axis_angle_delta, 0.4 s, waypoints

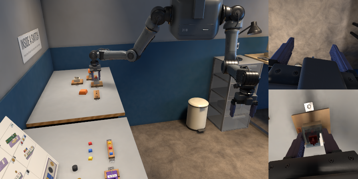R -146 -758 60, 0 1 -100, -26 96 1, 46. L 494 193 88, 0 0 -100, 0 -100 0, 94. Base. Camera 1476 -327 643, -92 -6 -39, -6 100 -2

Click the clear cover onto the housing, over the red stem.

right position: 0.2 0.1 -0.7; rotation: -0.82 -0.30 -0.48 0.3; gripper: 3.7
left position: 0.0 0.1 0.0
base: 0.0 0.0 0.0
